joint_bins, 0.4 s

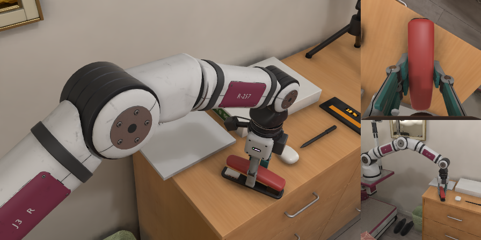R joints -8 60 -7 56 7 64 64, 1028 55 39, 1 0 -100, -89 -46 0, 34. Torso joints 270. Camera 563 -288 712, 43 59 -68, 82 -57 2

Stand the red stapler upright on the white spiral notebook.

128 122 127 125 128 137 128 51 128
